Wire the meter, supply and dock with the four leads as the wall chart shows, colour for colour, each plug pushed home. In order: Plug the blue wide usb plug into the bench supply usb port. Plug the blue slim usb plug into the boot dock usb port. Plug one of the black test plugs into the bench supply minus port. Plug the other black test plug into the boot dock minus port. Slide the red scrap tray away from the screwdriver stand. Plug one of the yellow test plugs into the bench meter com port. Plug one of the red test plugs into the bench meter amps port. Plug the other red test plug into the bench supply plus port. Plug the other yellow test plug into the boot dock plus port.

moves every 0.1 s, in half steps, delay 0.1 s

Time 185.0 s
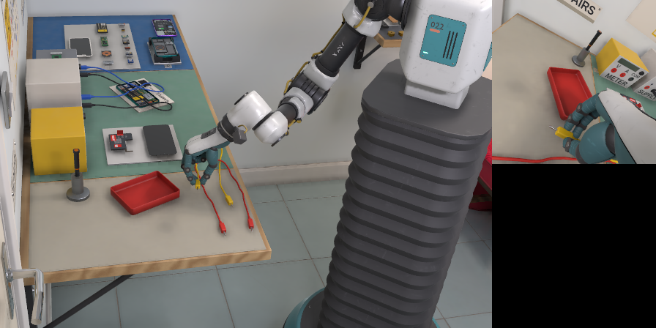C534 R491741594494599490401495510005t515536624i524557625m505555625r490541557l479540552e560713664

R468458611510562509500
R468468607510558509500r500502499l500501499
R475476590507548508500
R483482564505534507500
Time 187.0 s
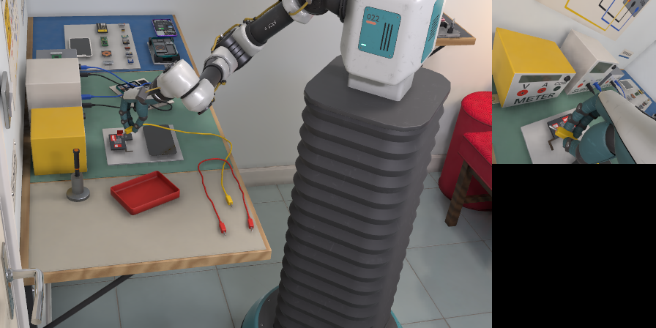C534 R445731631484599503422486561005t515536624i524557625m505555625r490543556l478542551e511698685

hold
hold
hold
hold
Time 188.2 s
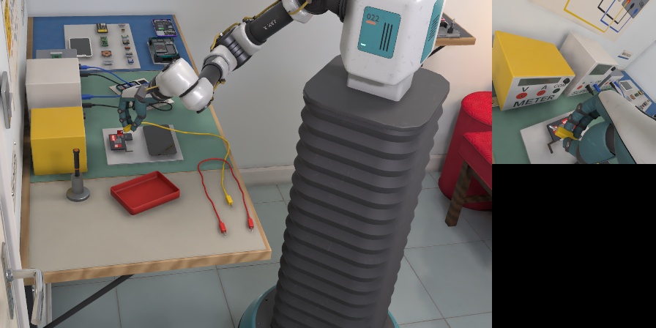C534 R445730631484599503422485561005t515536624i524557625m505555625r490543556l478542551e509698686

R483508523491522505500
R476512534486536509500
R473516537483546511500
R469518539479550514500
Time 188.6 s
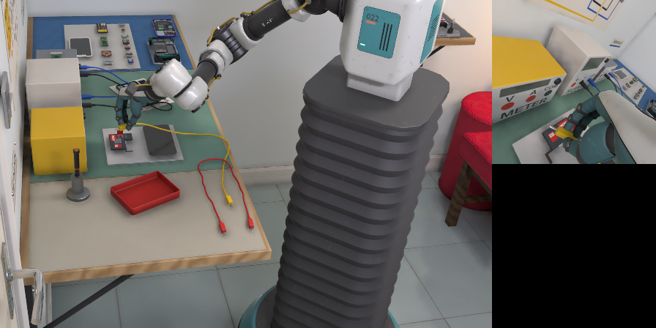C534 R441733636480598499434487574005t515536624i524557625m505555625r490543556l478542551e506694688

R467522533478550516500
R463528526476550517500
R458532519478548516500
R461530510483534512500
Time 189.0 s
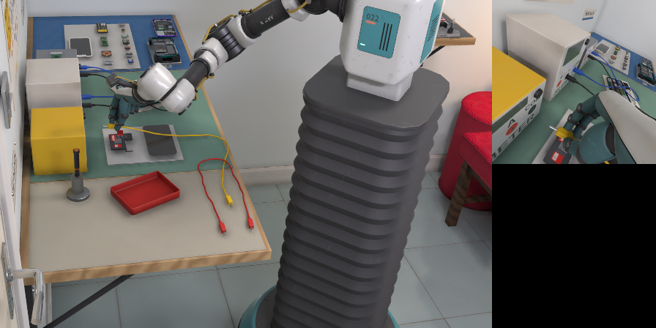C534 R433738642468595493465495594005t515536624i524557625m505555625r490543556l478542551e504692688

R470524500489516506500
R486512497
R497502497
R501496497501500502500
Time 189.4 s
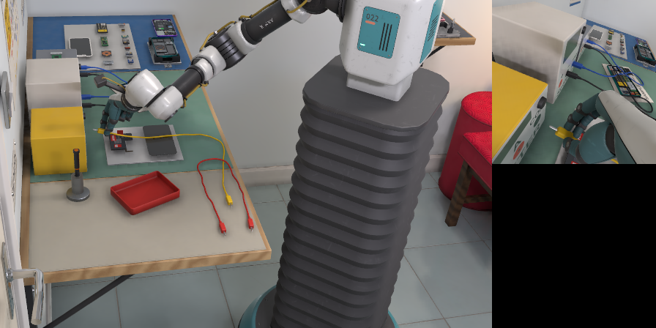C534 R428743643464593491476500597005t515536624i524557625m505555625r490543556l478542551e505696683

hold
hold
R502498499
R497498499502502493500
R491496499504504482500
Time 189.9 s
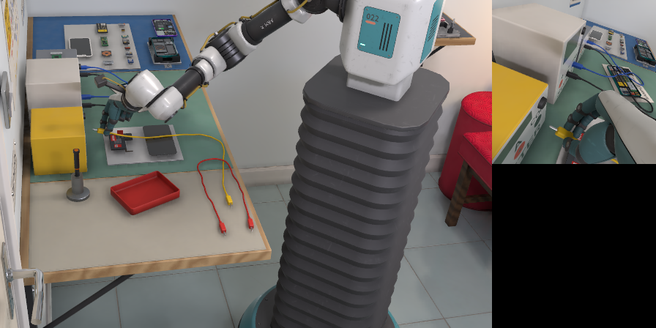C534 R428743643463593491476500597005t515536624i524557625m505555625r490543556l478542551e505696682

R486492497505506473500
R485490495506506470500
R485490495508506469500
R485490495507504468500
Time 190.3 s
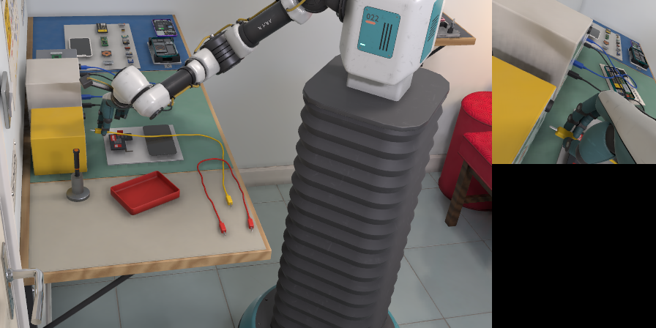C534 R426742643478597495480501598005t515536624i524557625m505555625r490543556l478542551e502696674

R488490496506504475500
R490492497
R493496498
R493496498
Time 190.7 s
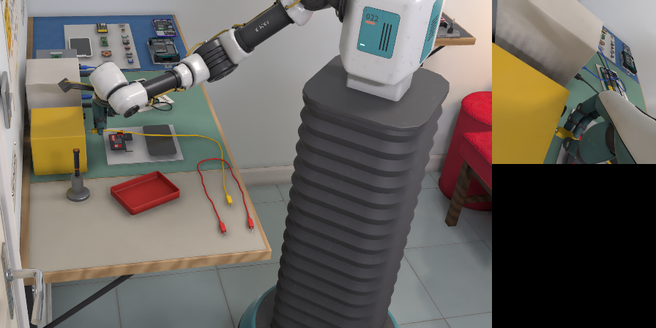C534 R423741642495600499482500598005t515536624i524557625m505555625r490543556l478542551e498696663

R493496498
R495496498
R495496498
R494496496
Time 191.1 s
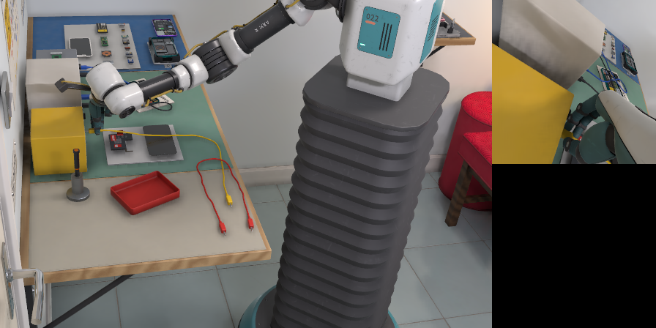C534 R422741642495600499482500598005t515536624i524557625m505555625r490543556l478542551e498695660

hold
hold
hold
R494496496
